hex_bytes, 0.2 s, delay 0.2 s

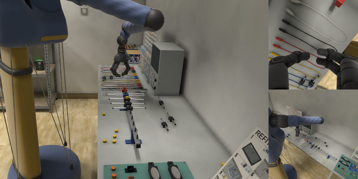R -70 571 1721, -1 100 -1, -83 -1 -55, 18, tips 0 -21 158, 15 19 160, -15 20 160. Base. Camera 676, 2 37 93, 100 -6 0

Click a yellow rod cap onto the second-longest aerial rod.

5D166F84E7E9808634E1D800800800800800800800800800800800800
